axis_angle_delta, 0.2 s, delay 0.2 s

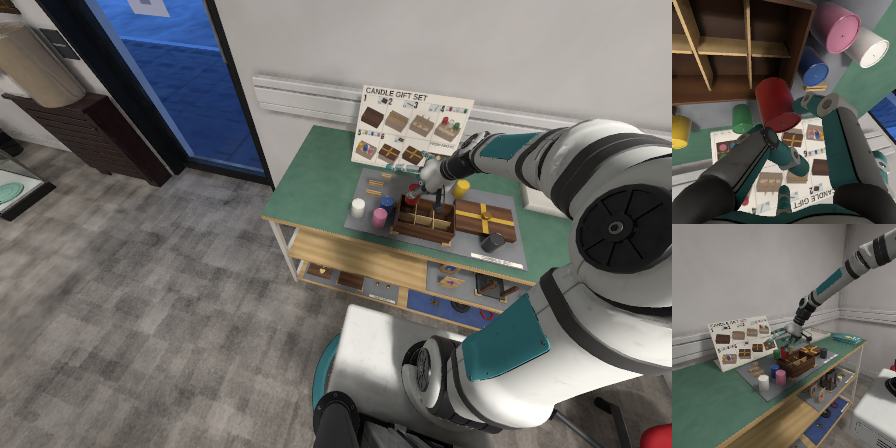R 573 89 154, 34 32 -88, 64 61 47, 158, tips 0 29 107, 28 -9 147, 69 96 129, -69 95 129, -29 -9 147. Base. Camera 10 207 697, 54 15 -83, 27 -96 0

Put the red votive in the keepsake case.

position: -0.2 0.4 0.0; rotation: 0.15 0.22 0.96 0.9; thumb: 0.0 0.0 0.0; index: -1.3 0.1 -0.5; middle: 0.0 0.0 0.0; ring: 0.0 0.0 0.0; little: 1.4 0.2 -0.5
base: 0.0 0.0 0.0
